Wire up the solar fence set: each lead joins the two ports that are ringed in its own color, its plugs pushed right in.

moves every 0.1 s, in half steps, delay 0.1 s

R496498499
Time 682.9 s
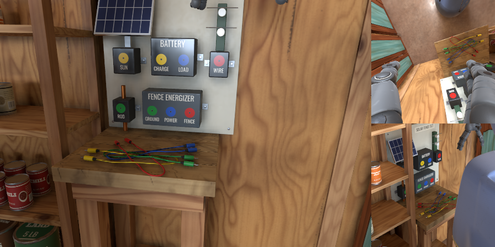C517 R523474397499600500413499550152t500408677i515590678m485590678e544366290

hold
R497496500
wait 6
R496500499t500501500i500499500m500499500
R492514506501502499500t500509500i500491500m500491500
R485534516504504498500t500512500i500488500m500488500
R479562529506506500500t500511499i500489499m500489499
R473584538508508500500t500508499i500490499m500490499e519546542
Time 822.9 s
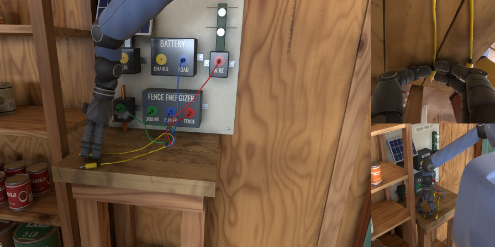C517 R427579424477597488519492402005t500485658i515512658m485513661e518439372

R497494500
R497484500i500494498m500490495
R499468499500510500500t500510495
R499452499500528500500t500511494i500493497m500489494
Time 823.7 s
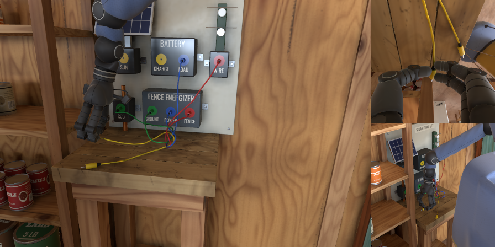C517 R429562426474597498483493402004t500485659i515511659m485513661e527433364

R512444514500542500500t500514492i500491496m500486493
R508460510500530500500t500514491i500491495
R503476506500516500500t500515491m500485492
R499488501500506500500i500490495
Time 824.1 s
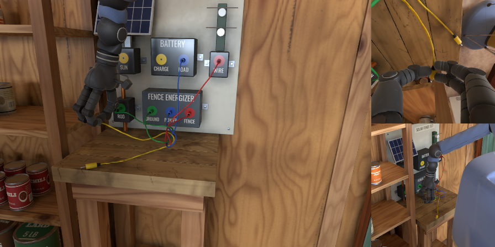C517 R431553428474597504460493409004t500485659i515511659m485513661e531430360

Rt500514491i500491495m500486492
hold
hold
R500486506500510500500
R503468511501522499500
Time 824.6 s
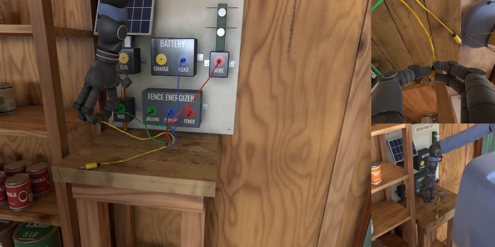C517 R431553428474597504459493409004t500485659i515510659m485513661e532430360

R507442520503538497500
R508424527503552497500t500515491i500490495m500485492e502464489
R509414532503560497500t500517489i500489494m500484491e498456490
R509412535503562497500t500518488i500488493m500482490e490456496
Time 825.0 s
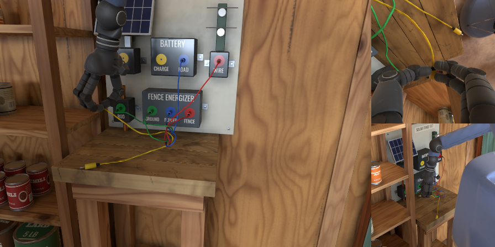C517 R433540433478597513433495426004t500486659i515510659m485513662e532423357

R509414538503562494500t500519487i500487492m500481489e480454504
R509414541503562494500e471454511
R509420546501560496500i500487493e465454514
R508426551501560496500e453452522
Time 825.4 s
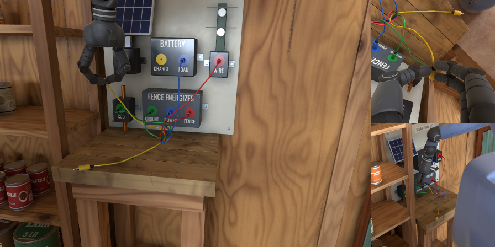C517 R436522442489597522407498464003t500486659i515510659m485513661e527412359

R508442559500558494500e441452530
R506460565500552494500e429446533
R503478562501536496500e439460528
R501486552501520499500
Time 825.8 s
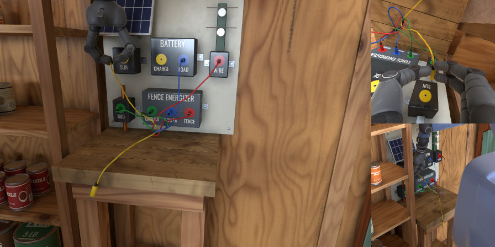C517 R439512456501597523400501503003t500486659i515510659m485513661e514401365

R504494534501508499500
R502496521501502499500t500516489i500489494m500484491
Rt500514491i500491495m500485492
R496498502
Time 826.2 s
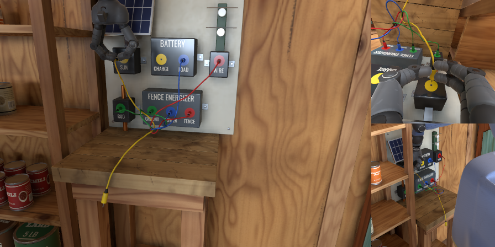C517 R440511462503597523400501509003t500486659i515510659m485513661e510402367

hold
hold
hold
hold
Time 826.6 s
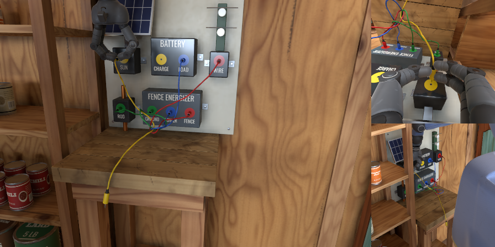C517 R440511463503597523400501509003t500486660i515510659m485513662e510402367

hold
hold
hold
hold
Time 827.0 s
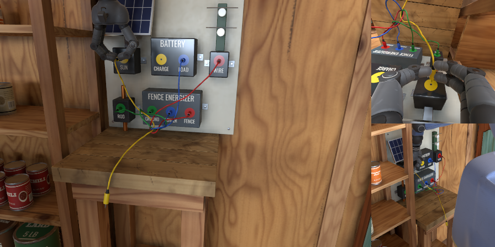C517 R440511463503597523400501509003t500486660i515510659m485513662e510402367

hold
hold
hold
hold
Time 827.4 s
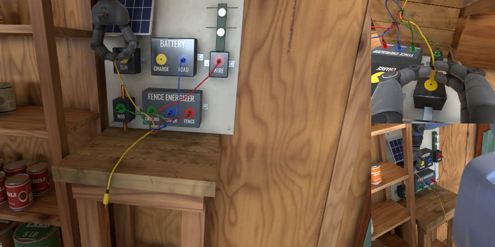C517 R440511463503597523400501509003t500486660i515510659m485513662e510402367

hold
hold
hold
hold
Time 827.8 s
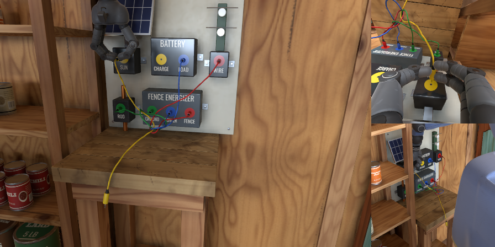C517 R440511463503597523400501509003t500486660i515510659m485513662e510402367

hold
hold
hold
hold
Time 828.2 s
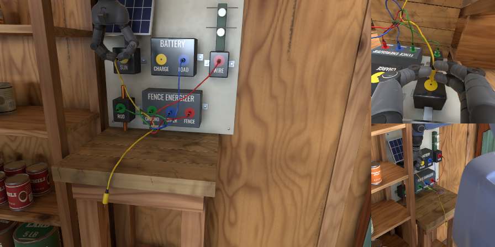C517 R440511463503597523400501509003t500486660i515510659m485513662e510402367

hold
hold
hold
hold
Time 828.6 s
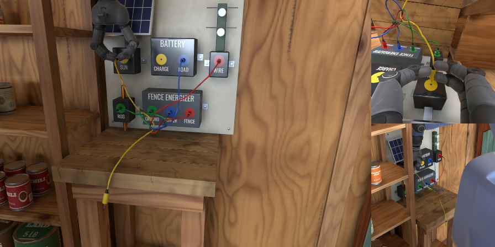C517 R440511463503597523400501509003t500486660i515510659m485513662e510402367

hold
R497498500497500500500
R497498506492500500500
R499496510490500502500
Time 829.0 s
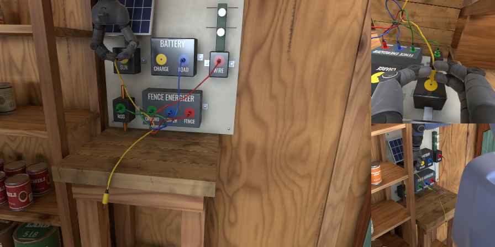C517 R440511463503598522400501509003t500486660i515510659m485513662e509402368

R498498511
R499498510
R499498510
R499496510
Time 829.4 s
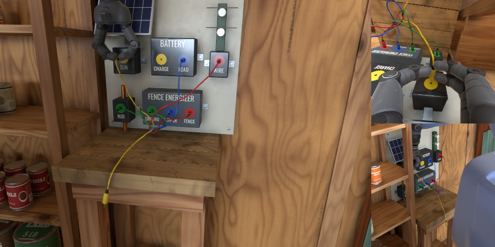C517 R440511465502598518400501509003t500486660i515510659m485513662e507403369

R499498510
R499498510
R499496513t500515491
R499496513t500516489i500489494m500484491
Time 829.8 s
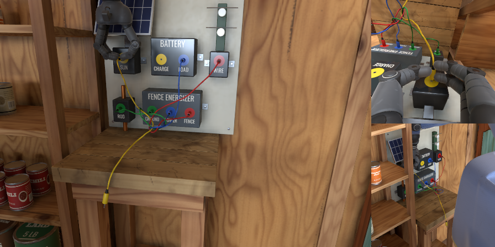C517 R440511467502598518400501509003t500486660i515510659m485513662e506403370

R499496513t500518488i500488493m500483490
R498496514t500520486i500487492m500481489
R499498516
R499498516
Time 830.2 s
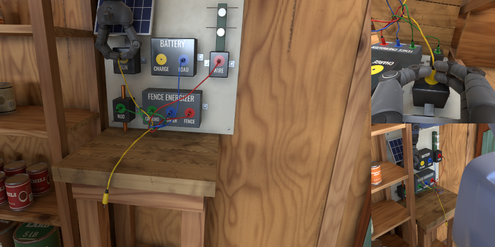C517 R441511469502598518400501509003t500486660i515510659m485513662e505403371

R499496518
R501496520
R501498517
R499498513
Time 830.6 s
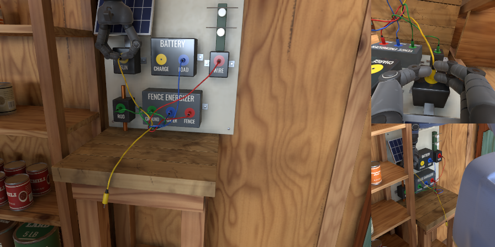C517 R441511470502598518400501509003t500486660i515510659m485513662e505404372

R499498507
R497498503
R497498500
R497498500
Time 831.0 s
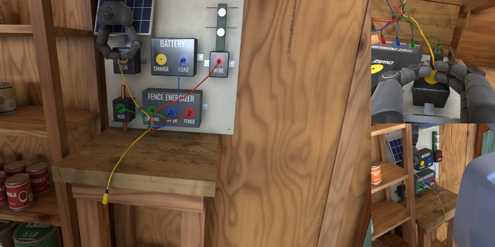C517 R441511470502598518400501509003t500486660i515510659m485513662e505404371

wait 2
R496498499t500518487i500488493m500483489
R497498497t500510493i500496497m500491494
Rt500497499i500507500m500503497
Rt500491501i500512501m500509498
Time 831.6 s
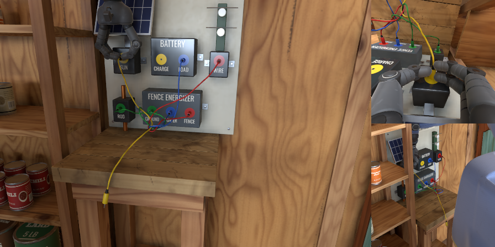C517 R441511469502598518400501509004t500486659i515511659m485513662e506404371

Rt500489501i500512502m500510499
Rt500492499i500507501
Rt500498498m500503500
R496494499t500501499
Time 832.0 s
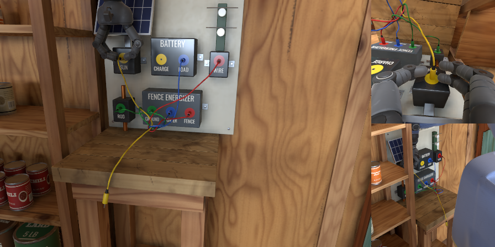C517 R441511469502598518400501509024t500475659i515522660m485523660e506403371

R497480494499498499500e488474495
R494462486499492499500e484448485
R491452462494472500500e499444475
R490458437489452501500
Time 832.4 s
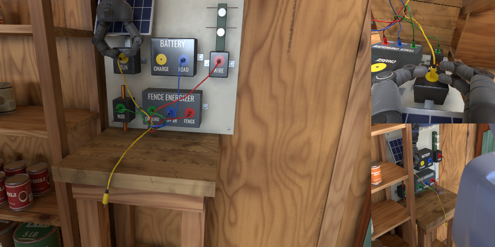C517 R440506467502598518400501504023t500477658i515522660m485523660e505394367

R498484422487440499500
R505514420486436498500
R508534423486434495500e519494482
R509542425486434495500e512494487
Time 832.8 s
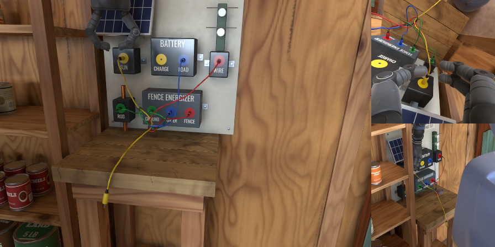C517 R440505451497600509408501461023t500477658i515522660m485523660e510389361

R511544423485436492500e507492490
R512542424488436492500e504492493
R512542424490436491500e508506497
R514546426491436489500e507510501
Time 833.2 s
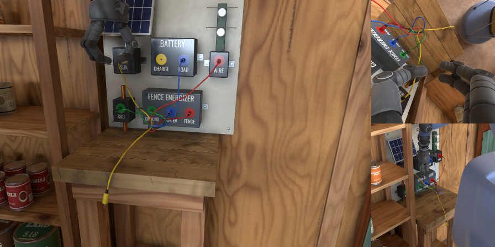C517 R444514435501600500437501422023t500477658i515522660m485523660e512388358

R514548429491436489500
R512548430492436488500
R512552430494436486500
R512554433497436486500
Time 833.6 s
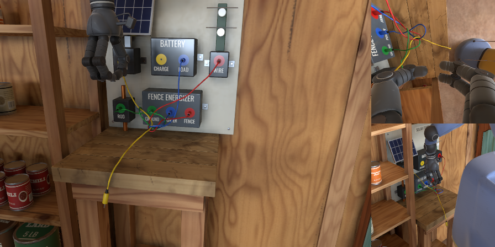C517 R447525419510599498481500402023t500477658i515522660m485523660e511387358

R511560437499436486500e488502510
R510566441499436486500e487508515
R506570452501434487500e487520520
R505576462504436487500
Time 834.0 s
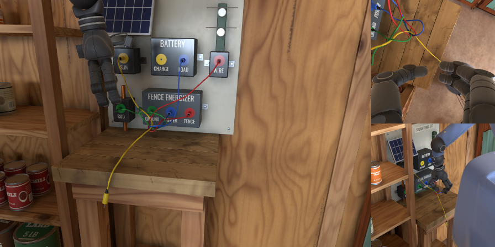C517 R450539406519598505529499404023t500477658i515522660m485523660e508389361

R504582474505436488500
R501584484505436488500
R501582490507438490500e501558528
R500574494508444491500e511560521
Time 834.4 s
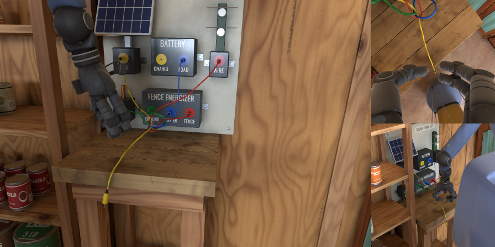C517 R452557402522596519570498428023t500477658i515522660m485523660e507399368

R498554496508458494500e533568508
R497534497506474497500e549570496
R499516499503488500500e541546491
Re518520495
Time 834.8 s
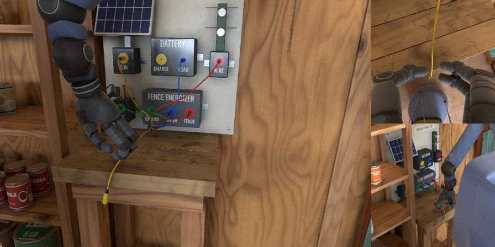C517 R452568401519594528587498450023t500477658i515522660m485523660e513411369

hold
hold
R500508503e514522497
R503520506t500502499i500498499m500499499e525544496
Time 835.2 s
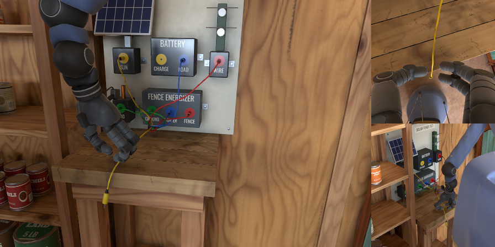C517 R451569401518594529587498450023t500477658i515522660m485523660e514413369

R505532510t500501500i500498500m500498500e538568494
R505536510t500502499i500498499e530564497
R502530507t500505498i500496499m500496499e511542502
R500516506t500499500i500500501m500501500e503524503
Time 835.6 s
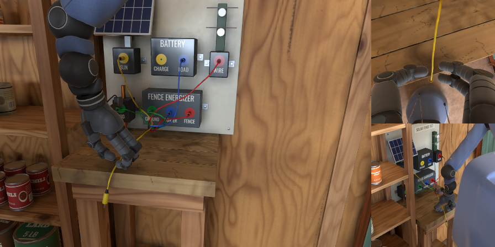C517 R453576404518594529587498450020t500478658i515520659m485521660e519424369

R497506503t500499501m500500501
Rm500501501
Rt500499501
hold
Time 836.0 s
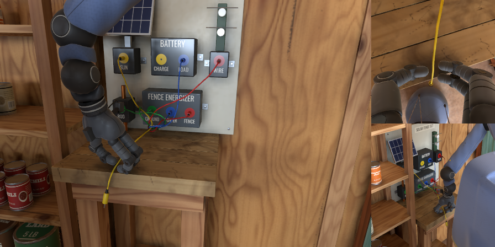C517 R453578404518594529587498450020t500478658i515520660m485521660e519425369

Rt500504500i500495500m500496500
Rt500505500m500495500
Rt500505500i500494500m500495500
Rt500503500i500494500m500495500
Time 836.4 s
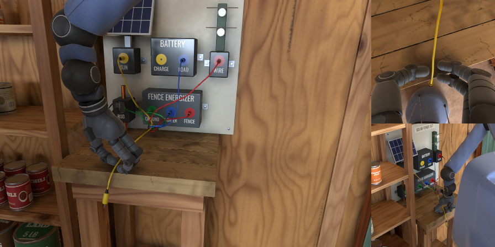C517 R453578404518594529587498450012t500482658i515516660m485517660e519425369

Rt500503500i500494500m500495500
Rt500503500i500494500m500495500
Rt500504500i500494500m500495500
Rt500504500m500495500
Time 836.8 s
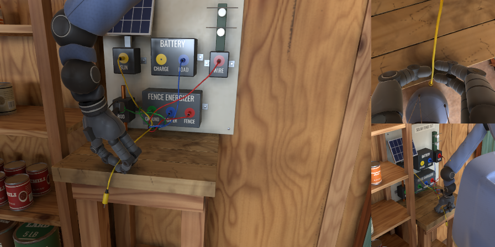C517 R453578404518594529587498450002t500486659i515509661m485511660e519425369

R497494497t500504500i500494499m500495500
R497478497t500505500m500494500
R494460497500502500500t500500499m500494499
R494448497496514502500t500504497i500496497m500496497
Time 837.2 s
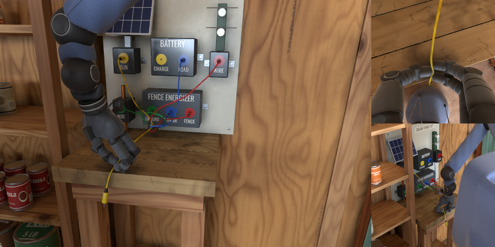C517 R453575404518594529587498450000t500488660i515506661m485508662e519422368

R494446497493528505500t500512493i500490494m500491494
R493448502492534506500t500518489i500486491m500487491
R493452502492536506500t500518488i500485491m500486491e495468493
R492454506493538507500e497470492
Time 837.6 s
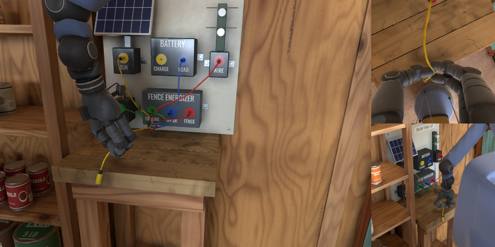C517 R452564404520596521575499434000t500493657i515501658m485505659e518414367

R489456512493538507500t500514491m500487493
R484462521493536507500
R482470529495536509500
R479484535496536510500
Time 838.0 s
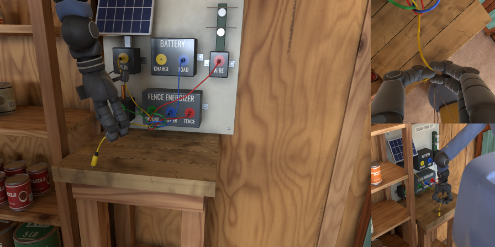C517 R450556407518598511554499416000t500494656i515501658m485503658e517410366

R479492538496536510500i500488493
R479496538496534510500
R482498535498532509500
R484500526499524507500
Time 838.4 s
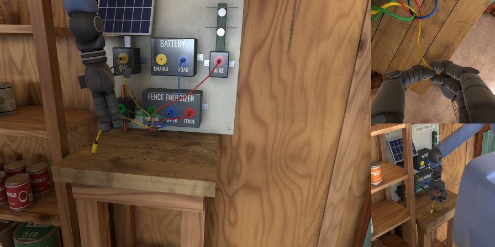C517 R446554415513599503530499405000t500494656i515501658m485503658e516414368

R489498515502514504500
R495498506501506501500
hold
R497498500
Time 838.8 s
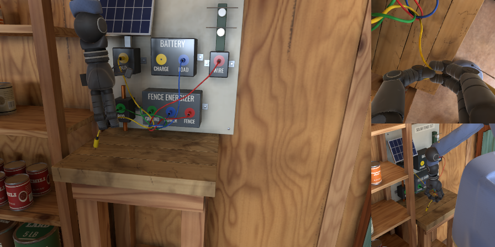C517 R444554418511599502521500402000t500494656i515501658m485503658e516416368

hold
hold
hold
hold
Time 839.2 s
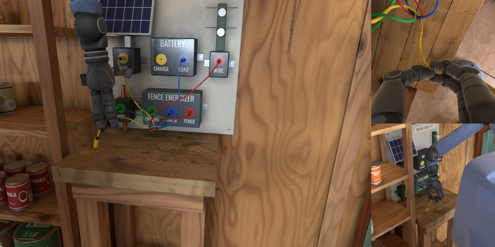C517 R444555418511599502521500402000t500494656i515501658m485503658e516416368

hold
hold
hold
R496498499
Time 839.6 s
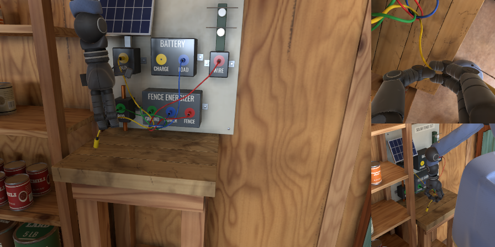C517 R444554418511599502521500402000t500494656i515501658m485503658e516416368

R490502499
R483508501501502499500e482506514
R470518503500502497500
R462526503501502496500
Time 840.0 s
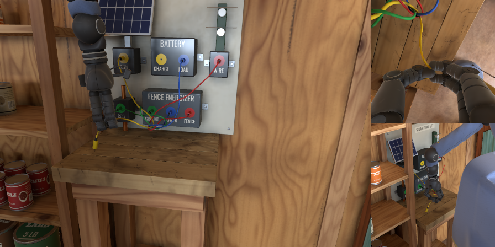C517 R442556418511599502520500402000t500494656i515501658m485503658e513417371

R473536503501504496500
R490540502501504496500
R510542501501504496500
R521540500501504496500
